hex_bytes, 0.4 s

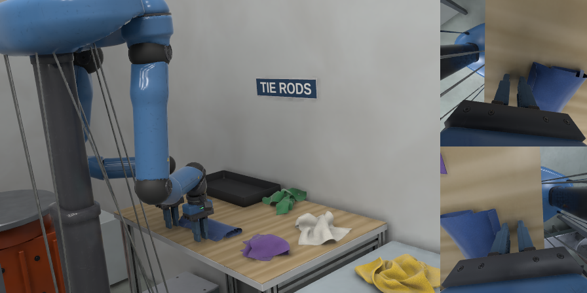R -128 666 1633, 0 100 0, -80 0 -60, 20. L -239 665 1775, 0 100 0, 80 0 60, 20. Base. Camera 1544, -2 22 98, 100 9 0

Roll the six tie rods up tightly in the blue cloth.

80D8BA78B8047F37FFAE57FC749786800800800AE7800800800
